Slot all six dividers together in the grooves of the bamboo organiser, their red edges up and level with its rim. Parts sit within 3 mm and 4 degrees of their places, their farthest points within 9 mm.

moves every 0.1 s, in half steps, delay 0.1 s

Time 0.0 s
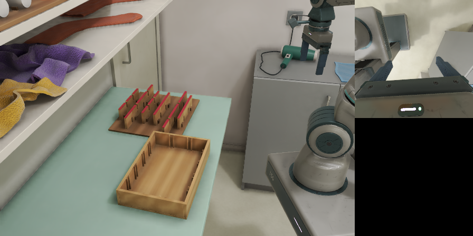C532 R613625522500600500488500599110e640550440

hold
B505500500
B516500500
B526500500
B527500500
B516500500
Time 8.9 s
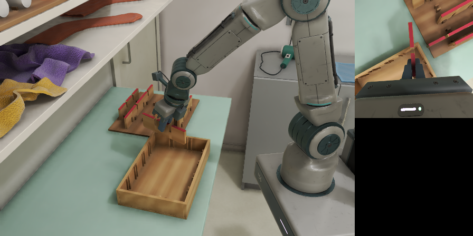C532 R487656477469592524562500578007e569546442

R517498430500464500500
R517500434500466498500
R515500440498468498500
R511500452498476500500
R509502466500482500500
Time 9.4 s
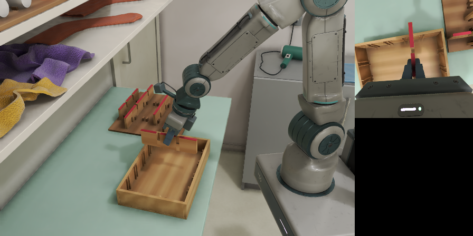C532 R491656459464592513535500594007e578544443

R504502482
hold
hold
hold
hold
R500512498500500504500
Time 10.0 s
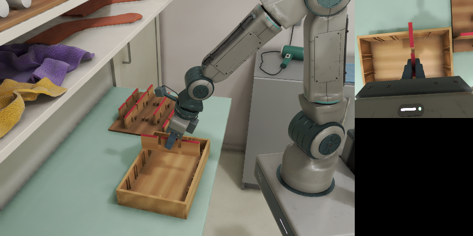C532 R492657456463592511529500596007e579544443

R500526496502500508500
R500528496
R500520498502500504500
R504514500
R504508500500500500500
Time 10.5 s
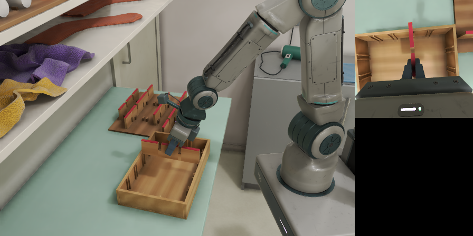C532 R492662455459591513529500596007e576544442

R502510500498500496500
R502514498498500494500
R500512498
hold
R502500500
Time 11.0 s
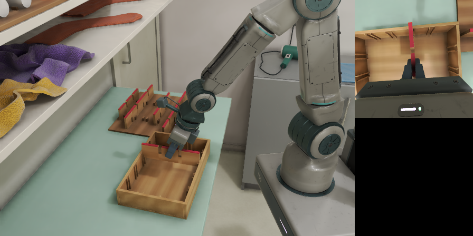C532 R492665455461591512529500596007e573545441

hold
R502502500
R500512500498500498500
R500526500498500496500
R500534500
R500534500500500498500
R500532500
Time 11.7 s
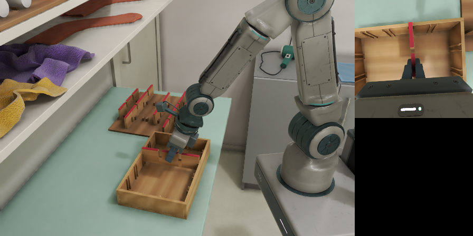C532 R492668455463592511529500596007e568546441

R500532500
R500526500
R500524498
hold
hold
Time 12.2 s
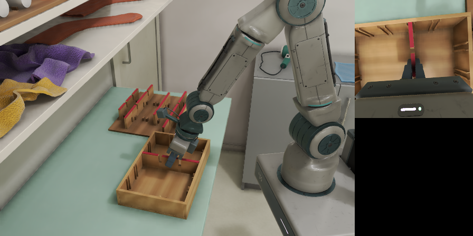C532 R492673455462592511529500596007e563547440

R500516498500500496519
R502508498
R498500500
R500484502
R502466500
R500452500
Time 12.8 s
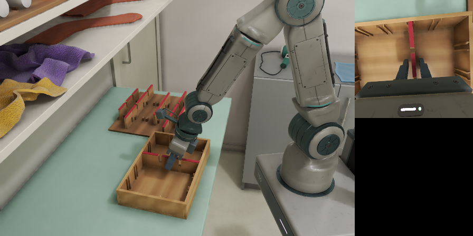C532 R492673455464592511529500596026e564547440

R498450504500502500500
R494458510500506500500
R487470526500514500500
R479480546500522502500
R471490565500530502500
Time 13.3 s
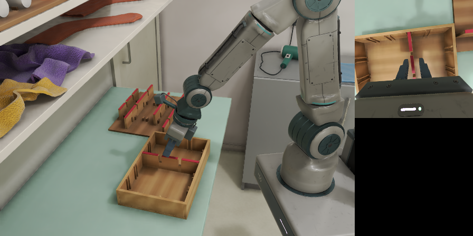C532 R491662458464592513534500594026e573545442

R466496575500534500500
R464498579500538500500
R464500581500538502500
R466500579502538502500
R466500579502538500500
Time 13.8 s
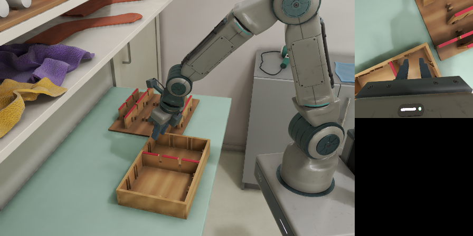C532 R483661476468592523559500581026e562548442

R464500577500538500500
R466500579500538502500
R466498579502536502500
R466498579502536500500
R466500577502538500500
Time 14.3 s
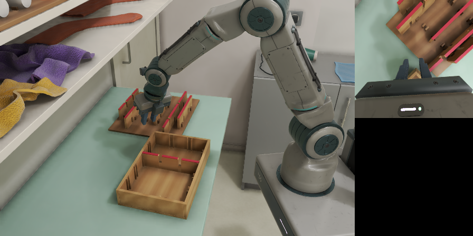C532 R473660500479592534585500552026e546555443

R466500579502538502500
R466500577502536502500
R468500577500536500500
R468500577500538500500
R468500577502538500500
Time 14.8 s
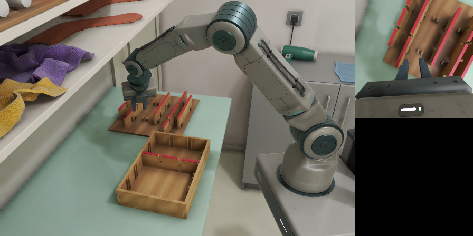C532 R464660521492591540598500519026e530567448

R468498577502538500500
R468498575502536500500
R469500573502534500500
R471500565500530502500
R477500550500524502500
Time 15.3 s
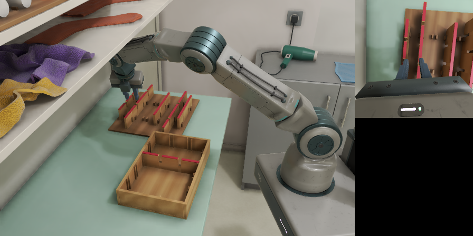C532 R455660541507591541599500484026e515585460

R485498536502518500500
R492498518
hold
R500498500500500502500
hold
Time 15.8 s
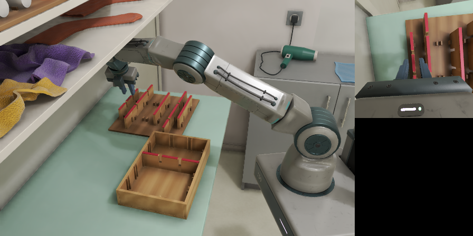C532 R452660550512591541596500471026e511596469

R498502500
R498518500
R498534500
R498546500
R498546498
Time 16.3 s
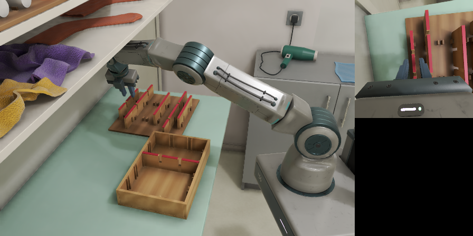C532 R451663550512591541596501471026e511597469

R498540498
R498528500
R500516500
hold
hold
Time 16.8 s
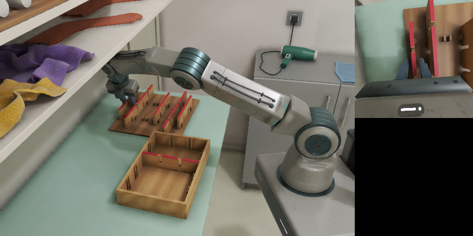C532 R451672549512591541596501471026e509601469

hold
R500500502500502500474
hold
hold
R500500500
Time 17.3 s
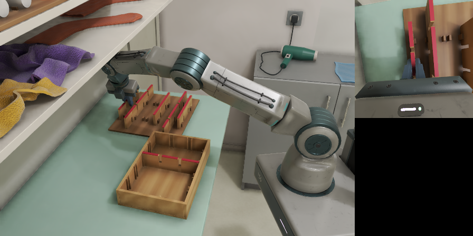C532 R451672550512591540595501470007e509601469

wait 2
R500486500
R500466500
R500446500
R500440498
R502448492500498500500
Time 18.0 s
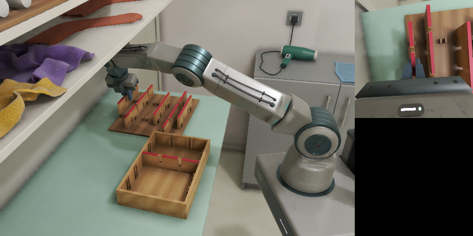C532 R451664549512591541595501470007e510599469

R504462484500494500500
R509474466500486500500
R517484440500478500500
R522492418500470500500
R524498405500466500500
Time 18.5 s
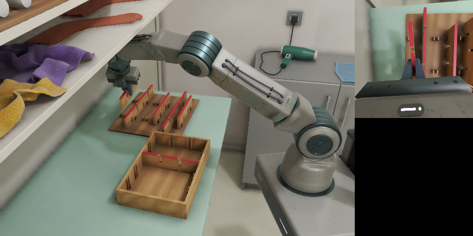C532 R454656540506591542598501482007e514587461

R526500403500464500500
R526500403500464500500
R528500403500464498500
R528500403500464498500
R526500401500464500500
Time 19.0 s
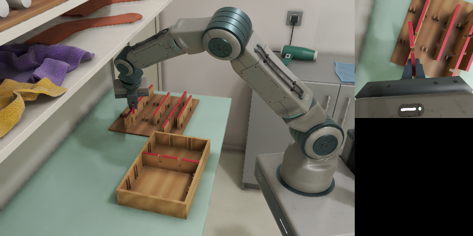C532 R460657513492591542599501517007e528568443

R526500401498464500500
R528500401498464498500
R528500401500464498500
R528500401500464500500
R526500401500464500500
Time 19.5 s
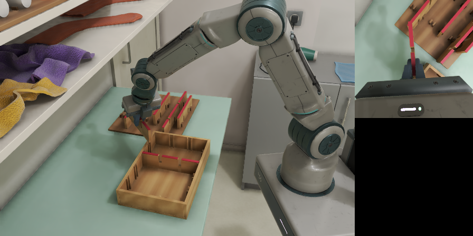C532 R468657486479591536587501549007e545556435

R528500401500464500500
R528500401500464498500
R528500401500462498500
R528500401500462500500
R528500401500464500500
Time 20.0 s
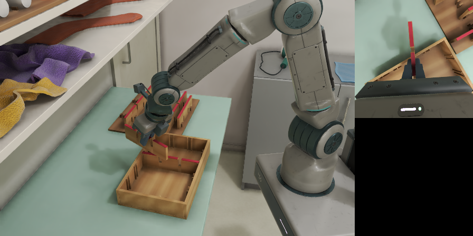C532 R474657462469591528567500574007e560549431

R528500399500464500500
R526500403500466500500
R526502411500468498500
R523502426498472498500
R515504444498480500500
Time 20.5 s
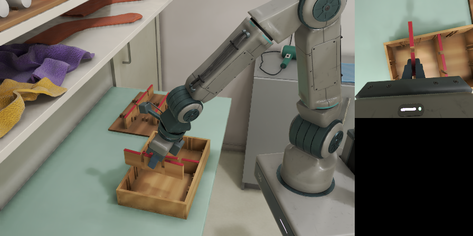C532 R482657433462591516537499593007e570546431

R509504466500488500500
R504504486500494500500
hold
hold
R500498500
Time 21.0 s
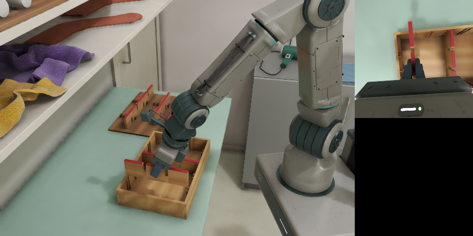C532 R483658427460591512529500596007e572546431

R500502500
R502510500500500502500
R502518500
R500520498500500504500
R502516500
R504510500
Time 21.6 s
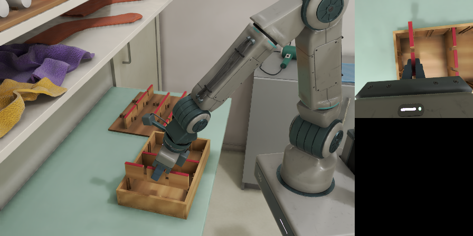C532 R484661427459590512530501596007e570547429

R502510498500500498500
R500514498500500496500
R498514500498500496500
hold
hold
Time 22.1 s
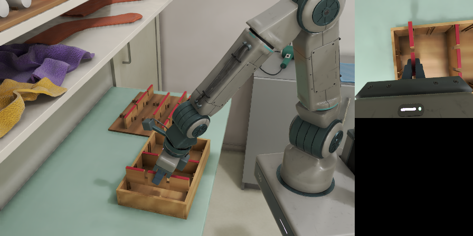C532 R484665427460591512529500596007e568547428

hold
R500514500500500498500
R498528500498502496500
R498534500
R498534498500500498500
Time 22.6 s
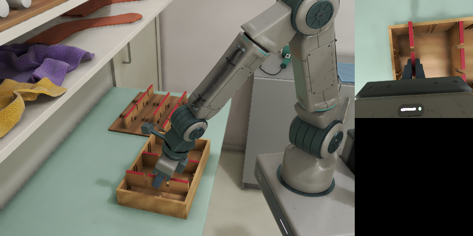C532 R484668427462592511529500596007e565548427

R498534498
R498532498
R498524498
R500524498
R500526498
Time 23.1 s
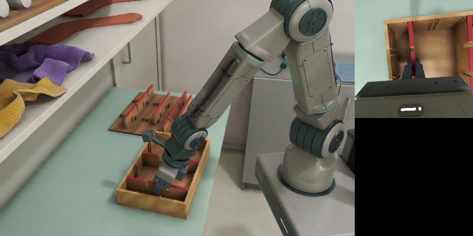C532 R484673427461592511529500596007e561551423

hold
hold
R500516500500500496519
R500508500
R496496500
R500482500
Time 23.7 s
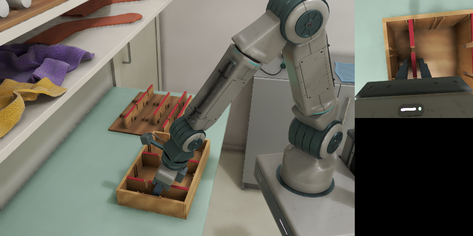C532 R484675427463592511529500596026e560551423

R502466500
R500448500
R500438508500504502500
R496442518500508500500
R491456540500514500500
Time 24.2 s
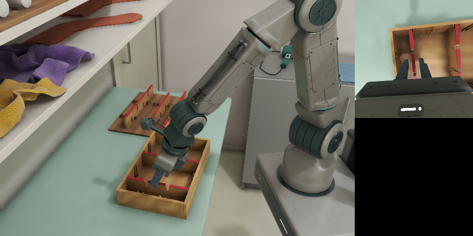C532 R484663428463592512531500595026e567548428

R485470564500524500500
R484486582500532500500
R480496592500536502500
R480502598500536502500
R480504598500538500500
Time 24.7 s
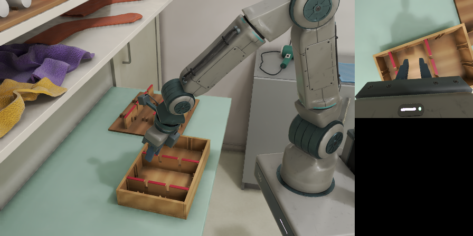C532 R480657448466592521555501584026e568547433

R480504598502538500500e458514491
R480504596502538500500e456518493
R480502596500536500500e454520501
R482502598500536500500e450520505
R480502598502538502500e446522507
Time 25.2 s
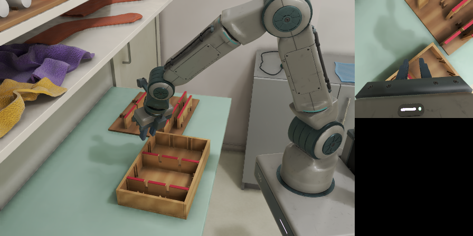C532 R474658475476592531580500560026e556551432

R480504594502538502500
R482504596500538500500
R482502596500536500500
R482502596502536500500
R482502594502538500500
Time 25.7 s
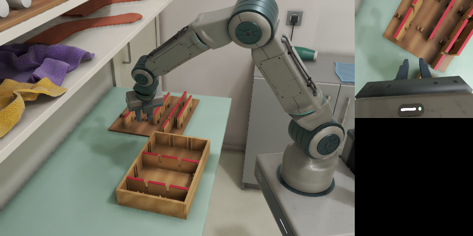C532 R470659501488592539596500528026e541558437

R482504594500538500500
R482504596500536500500
R482502596502536500500
R482502594502536500500
R484502586502534502500
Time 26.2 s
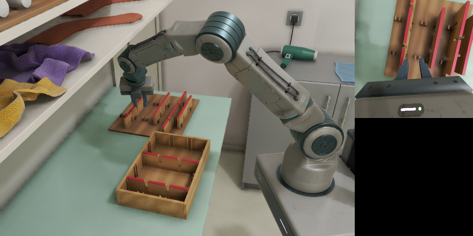C532 R465659527503591541600500493026e525571447

R486502578502532502500
R489502562500524500500
R493502544500516500500
R496500524502508500500
hold
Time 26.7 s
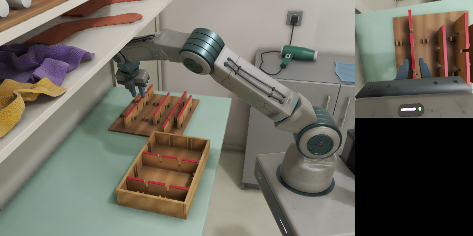C532 R462660544512591540596500470026e516585460

R500500500500500500500
hold
R500502500
R498518500
R498538500
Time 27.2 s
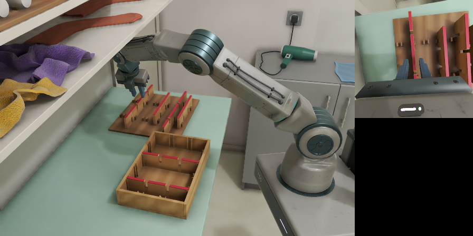C532 R462660545512591540595500470026e515586461

R500550502
R500550500
R500542500
R500532500
R500516500
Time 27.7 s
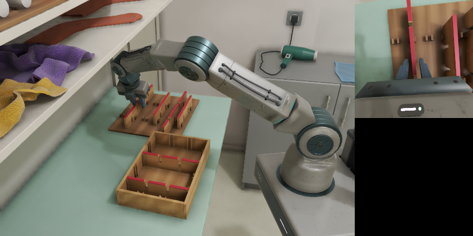C532 R462672545512591540595500470026e512590461

R500504500
R500500500
hold
R500500500498502500474
hold
R502500500500500500500
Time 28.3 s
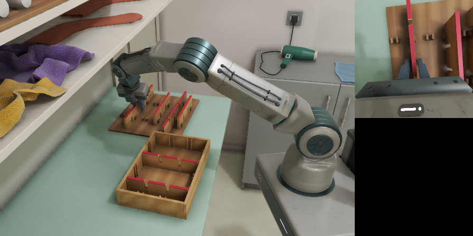C532 R462674545513591539595500469008e512591462

hold
hold
hold
R500496500
R500476500
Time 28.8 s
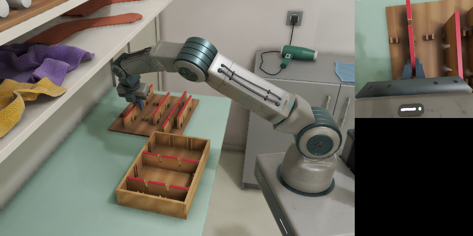C532 R462674545512591539595500470007e512591462

R500452500
R502440500
R502442498
R506456488
R516470476
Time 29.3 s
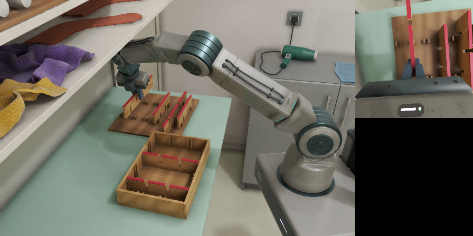C532 R462661545512591539595500470007e515586461

R529480451
R543488429
R550494411
R552498405
R550500403
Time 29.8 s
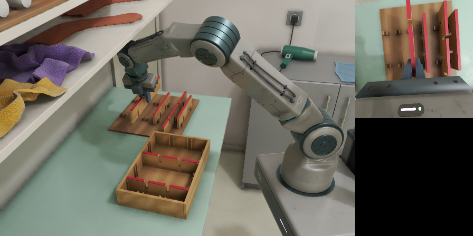C532 R471658530512591540595501470007e522574448

R546500401
R542500397
R538500395
R532500395
R526500393
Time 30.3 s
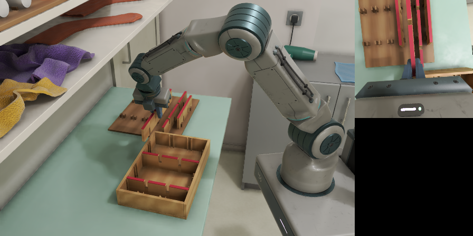C532 R482658502511591539595501470007e536563430

R520500394
R514500392
R506502392
R498502392
R492500396498498498500
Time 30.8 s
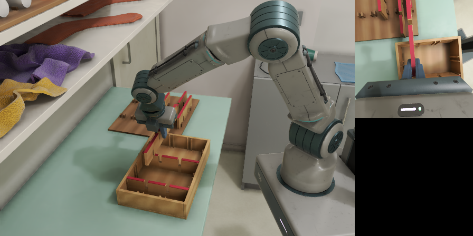C532 R487658473511591539595501470007e547559417

R486500408
R485504430
R489506450
R493504474
hold
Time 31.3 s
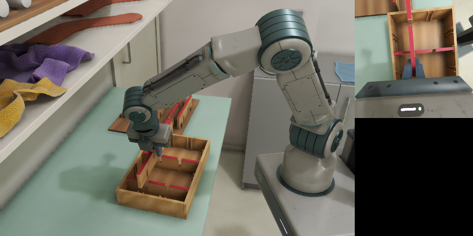C532 R483659450512591539596500470007e550561409

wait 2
R500500500
hold
R500502502502500500500
R500508504504500500500
R500514504506500500500
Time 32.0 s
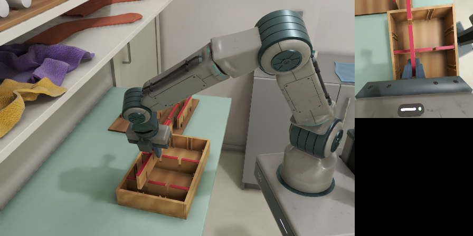C532 R483659450512591539595500470007e550561408

R500518502
R500516500
R500512498
R498512498
R498514498500500500500
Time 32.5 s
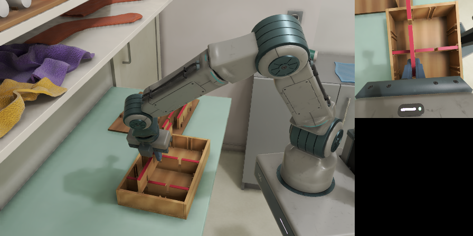C532 R483663451512591541596501471007e548563406

R498512498498500502500
hold
hold
hold
R498514500498500500500
R498528500
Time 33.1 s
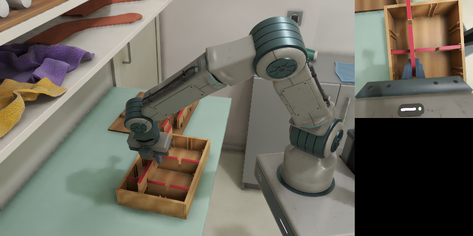C532 R483665451511591540596501471007e547564406

R498534500
R498532500
R498534500
R498534500
R498524500
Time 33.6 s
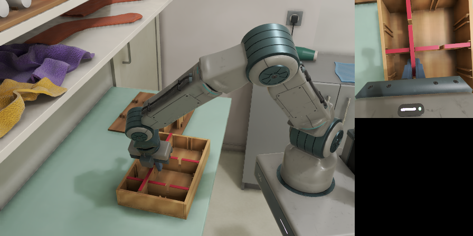C532 R483673451511591539596501471007e543567405

R498520500
R498522500
hold
hold
R498516500500500500510
R498508500500500500508
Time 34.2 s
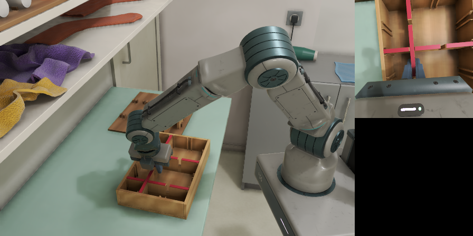C532 R483674451511591540596501471007e542568405

R498494504
R502480502
R500464500
R500446500
R502436504
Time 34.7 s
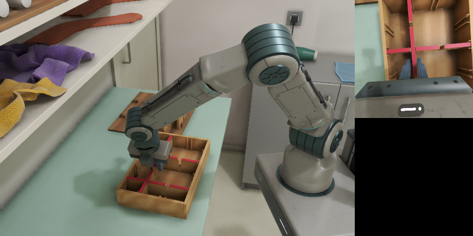C532 R483672451511591540596501471015e544566405

R502438514
R505450536
R509466560
R514484584498502500500
R516498602
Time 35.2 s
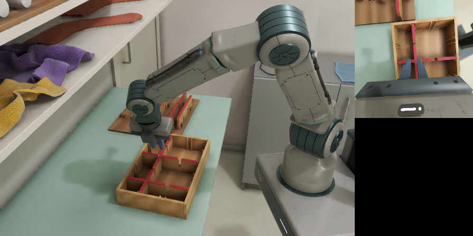C532 R484658458511591539596501471015e550559411

R518504610498502500500
R518504608
R518504606
R518504606500500500500
R518504608498500500500
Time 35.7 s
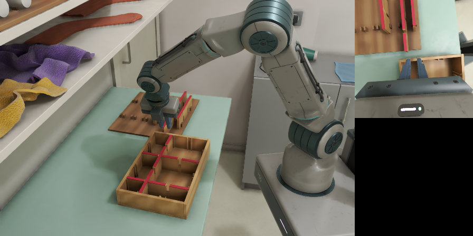C532 R489658487511592538595501470015e546558424

R518504608
R518504608500502502500
R516504606
R516504600498500500500
R516504592498500500500
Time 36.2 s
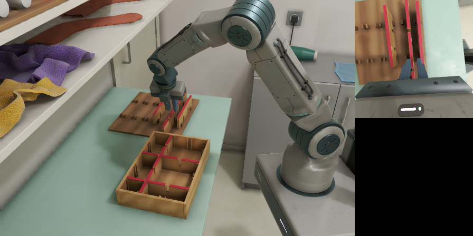C532 R495659518512592537595500469015e539560438

R513504572
R509502550
R502500524
hold
R500498500
